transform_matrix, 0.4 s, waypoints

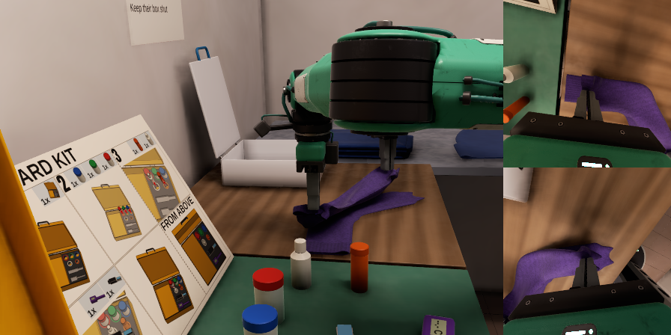R 444 -153 900, 1 0 -100, -76 -64 0, 2. L 558 119 900, 0 0 -100, 10 -99 0, 4. Base. Camera 376 978 1223, 32 -91 -28, -95 -31 -6
right matrix: 0.644 -0.765 0.005 0.444 -0.765 -0.644 0.001 -0.153 0.003 -0.005 -1.000 0.900; gripper: 0.002
left matrix: 0.995 0.102 0.004 0.558 0.102 -0.995 0.005 0.119 0.005 -0.004 -1.000 0.900; gripper: 0.004
base: 0.000 0.000 0.000

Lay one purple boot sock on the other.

right matrix: 0.645 -0.765 0.002 0.411 -0.765 -0.645 0.002 -0.139 0.000 -0.003 -1.000 0.846; gripper: 0.005
left matrix: 0.995 0.102 -0.007 0.526 0.102 -0.995 -0.005 0.132 -0.008 0.005 -1.000 0.846; gripper: 0.000
base: 0.000 -0.001 0.000
